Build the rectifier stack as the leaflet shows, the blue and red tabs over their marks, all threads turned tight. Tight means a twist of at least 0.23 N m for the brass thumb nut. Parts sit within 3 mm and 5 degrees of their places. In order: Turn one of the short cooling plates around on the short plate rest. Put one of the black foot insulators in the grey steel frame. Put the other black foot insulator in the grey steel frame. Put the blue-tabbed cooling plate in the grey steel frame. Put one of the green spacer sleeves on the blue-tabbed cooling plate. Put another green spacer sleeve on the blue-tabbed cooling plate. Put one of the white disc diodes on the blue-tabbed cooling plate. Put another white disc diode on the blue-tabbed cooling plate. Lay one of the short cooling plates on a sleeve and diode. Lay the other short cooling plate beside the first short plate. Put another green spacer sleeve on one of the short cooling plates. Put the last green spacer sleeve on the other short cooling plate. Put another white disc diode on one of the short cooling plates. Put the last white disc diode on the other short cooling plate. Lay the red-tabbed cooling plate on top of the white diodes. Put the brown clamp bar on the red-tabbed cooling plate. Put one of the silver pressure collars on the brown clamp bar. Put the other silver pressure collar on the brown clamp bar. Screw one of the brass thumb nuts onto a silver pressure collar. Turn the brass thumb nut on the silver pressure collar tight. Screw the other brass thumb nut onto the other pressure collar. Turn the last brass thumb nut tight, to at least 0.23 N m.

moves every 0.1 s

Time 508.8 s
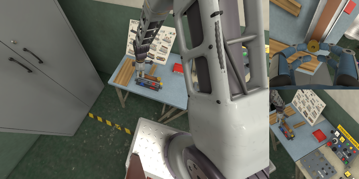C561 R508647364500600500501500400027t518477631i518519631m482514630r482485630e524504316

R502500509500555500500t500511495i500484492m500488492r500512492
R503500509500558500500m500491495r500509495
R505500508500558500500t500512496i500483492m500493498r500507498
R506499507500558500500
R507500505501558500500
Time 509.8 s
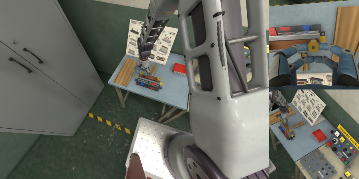C561 R514647368500600500413500550023t518479631i518518631m482506627r482493627e528505318

R507501495500558500500t501508496
R506501493500558500500i500487494
R504500492500558500500
R502500492500558500500
R500501492500558500500
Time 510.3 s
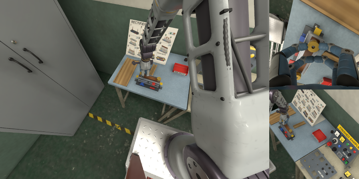C561 R517647365500600500500500600023t519479631i518518631m482506627r482493627e530504317

R498501492501559500500
R497500492501559500500
R495500493500558500500
R493501494500558501500
R492501496500558501500
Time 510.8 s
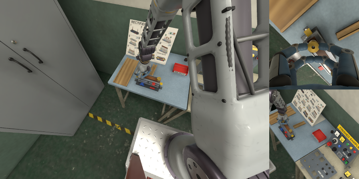C561 R515647361500600500588500548023t519479631i518518631m482506627r482493627e528502315

R492500498500559500500
R491500499500559500500
R491500501500558500500
R492501503500558500500
R493501505500558500500
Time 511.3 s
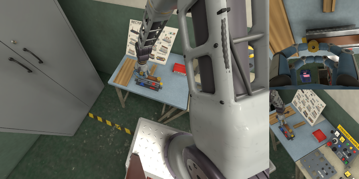C561 R511647360500600500585500447023t519479631i518518631m482506627r482493627e525503315

R494500506500554501500
R496500504500535501500
hold
hold
R500500500499500500500
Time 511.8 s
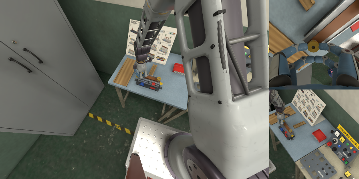C561 R509647362500600501547501412023t519479631i518518631m482506627r482493627e525503315

hold
R500500500500500500500
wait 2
Rt500507497i501490496m500499499r500501499
Rt500502499i500496499m500499500r500501500
Rt500499500i500500501m500501500r500499500
Ri500501500
Rt500499500m500501500r500499500
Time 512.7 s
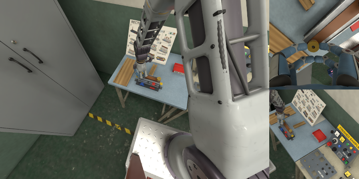C561 R509647362500600500547500412026t519477631i518519632m482507627r482492627e525503315

R501501500500496500500i500501499m500501500r500499500
R503501498500476500500t500497499i500503499m500503500r500497500
R505500495500455500500t500494499i500506499m500510501r500490501
R507500495500445500500t499495500i500507499m500515502r500486502
R508500497500443499500t499499500i500504500m500513503r500487503
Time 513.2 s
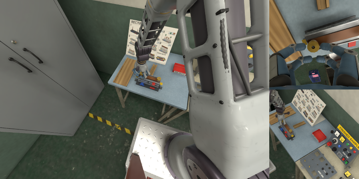C561 R511647360500600500586500448037t519472630i518524631m482515628r482484628e526503315

R509500499500442499500t499503500i500501500m500509502
R509500500500442500500i500499500m500504502
R509500502500442500500m500502501r500498501
R508500504500442500500i500499500
R507500505500442500500m500501500
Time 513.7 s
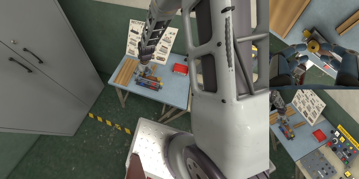C561 R515647361500600500587500549035t518475630i518525630m482524630r482476630e528502315

R506501507500442500500
R504500508500442500500
R502500509500442499500
R501500509500442499500
R499500508500442500500
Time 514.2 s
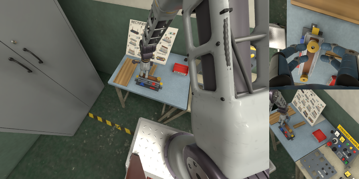C561 R517647365500600500500500600034t518475630i518525630m482524630r482476631e530504317

R497500508500442500500
R495500507500442500500
R493500506500442500500
R492500505500442500500
R491500503500442499500
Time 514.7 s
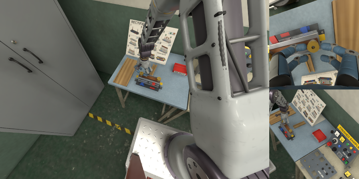C561 R514647368500600500413500549034t518475630i518525630m482524630r482476631e528506318

R492500502500442499500
R492500500500442500500
R492500498500442500500
R492500495500442500500
R493500494500442500500
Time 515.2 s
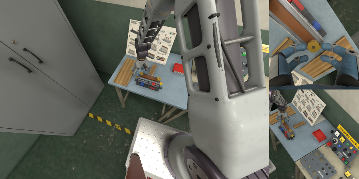C561 R510647368500600500415500448034t518475630i518525630m482524630r482476631e526506318

R495500493500442500500
R496499492500442500500
R498500492500442500500
R499500492500446500500
R500500494500465500500
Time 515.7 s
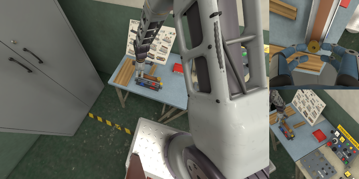C561 R508647364500600500502500400034t518475630i518525630m482524630r482476631e524504316

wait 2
R500500500500500500500
hold
Rt500502500i500498500m500499500r500502500
Rt500506500i500495500m500495500r500505500
Rt500509500i500492500m500492500r500509500
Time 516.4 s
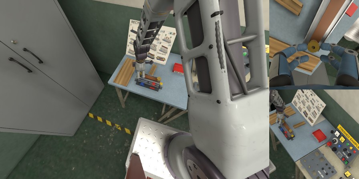C561 R508647363500600500514500401029t518478630i518522630m482522630r482479631e524504316

Ri500490500m500490500r500505500
Rt500497500i500498500m500495500r500505500
R500501499i500501499m500495500r500504500
R500501500500505500500t500502498i500494497m500497498r500505498
R499501504500524500500t500508496i500489495m500492495r500509495
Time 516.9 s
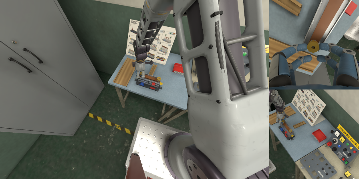C561 R508647364500600500507500400026t518478630i518519630m482513630r482487630e524504316

R500500507500544500500t500511495i500484492m500489492r500512492
R501500509500555500500i500486493m500491495
R503500509500558500500t500511496i500484493m500492497r500508497
R505500508500558500500m500494499
R506500507500558500500
